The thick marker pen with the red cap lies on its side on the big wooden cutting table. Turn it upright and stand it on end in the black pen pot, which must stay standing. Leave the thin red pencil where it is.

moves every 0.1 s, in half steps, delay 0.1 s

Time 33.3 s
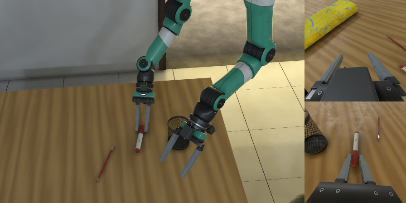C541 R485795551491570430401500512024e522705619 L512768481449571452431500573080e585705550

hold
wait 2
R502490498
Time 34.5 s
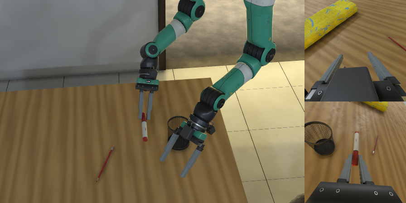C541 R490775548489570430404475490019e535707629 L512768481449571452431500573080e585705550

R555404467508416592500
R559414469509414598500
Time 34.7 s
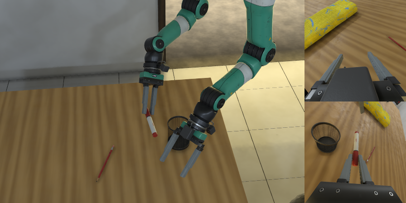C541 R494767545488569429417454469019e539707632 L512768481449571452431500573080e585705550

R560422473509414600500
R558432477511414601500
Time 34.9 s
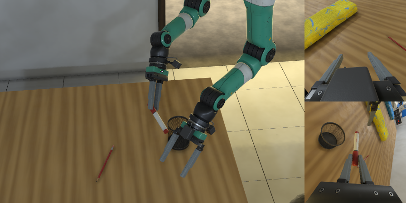C541 R498759542486568428443435450019e541707635 L512768481449571452431500573080e585705550

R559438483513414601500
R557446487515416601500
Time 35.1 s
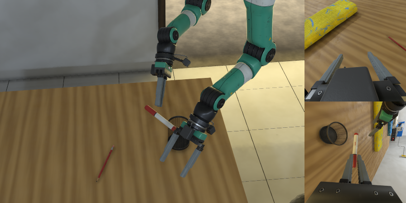C541 R503754541484566427478425437005e542707638 L512768481449571452431500573080e585705550

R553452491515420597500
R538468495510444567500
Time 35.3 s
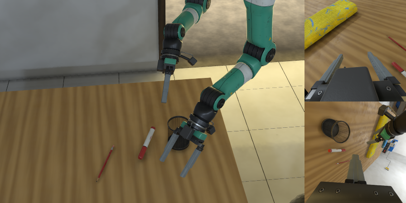C541 R508749540483565426516427433000e542707641 L512768481449571452431500573080e585705550

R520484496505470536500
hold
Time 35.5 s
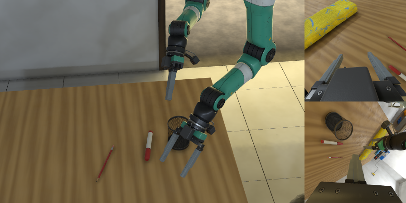C541 R511747539482564425541435435000e542706643 L512768481449571452431500573080e585705550

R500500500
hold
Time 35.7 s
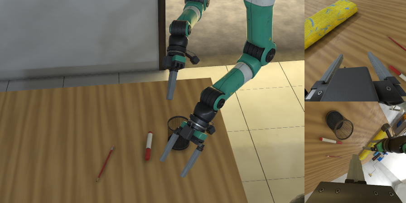C541 R511746539482564425544437436000e542706643 L512768481449571452431500573080e585705550

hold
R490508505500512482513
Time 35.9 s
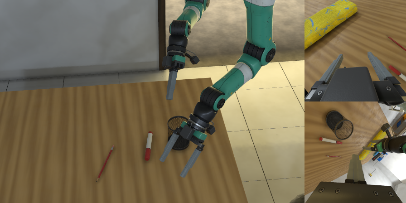C541 R511746539483564425544437436000e542706643 L512768481449571452431500573080e585705550

R479518510499528464526
R463534517499548438500
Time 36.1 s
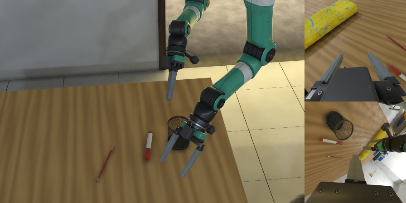C541 R511747540483564425539435435000e542706643 L512768481449571452431500573080e585705550

R456548522497562420535
R454560522496572410500
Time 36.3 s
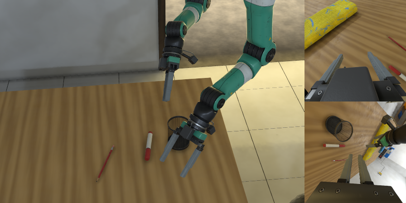C541 R509749541484566427524431432018e542707642 L512768481449571452431500573080e585705550

R456568522496576408518
R458572520496580408500
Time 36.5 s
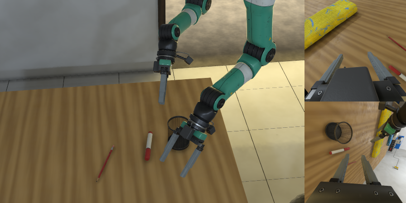C541 R504755543488570429484428432045e542707639 L512768481449571452431500573080e585705550

R462576519496582410500
R465578517494584412500
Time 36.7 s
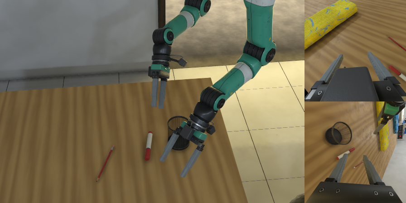C541 R500761544491571431451436441050e542707637 L512768481449571452431500573080e585705550

R471582515494584414500
R475584512495584416500
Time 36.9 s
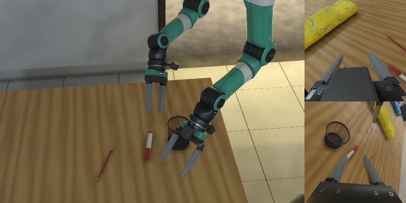C541 R498768546493572431424452457050e540707634 L512768481449571452431500573080e585705550

R481582510495582420500
R487568507496570432500
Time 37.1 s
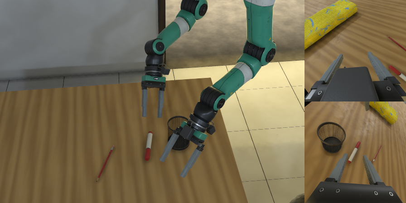C541 R496773546494573432410466473050e538707631 L512768481449571452431500573080e585705550

R493552507498554450500
R496530504499532470500
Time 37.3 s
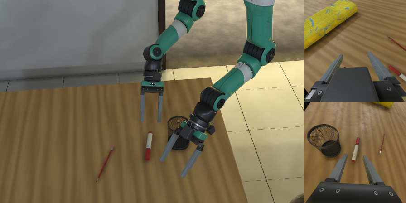C541 R495780547495573432400491498050e536707629 L512768481449571452431500573080e585705550

R498516502
R498504500500506496500
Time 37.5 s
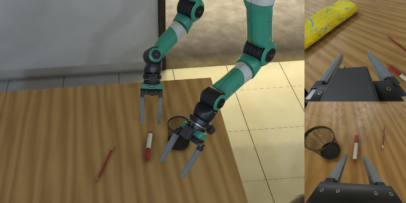C541 R494783548495573432400500507050e534707628 L512768481449571452431500573080e585705550

hold
hold
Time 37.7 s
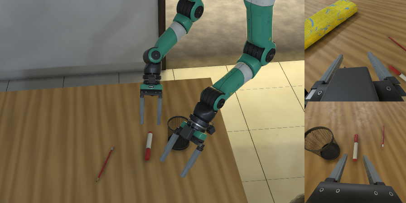C541 R494783547494573432400501509050e534707627 L512768481449571452431500573080e585705550

hold
R499522488
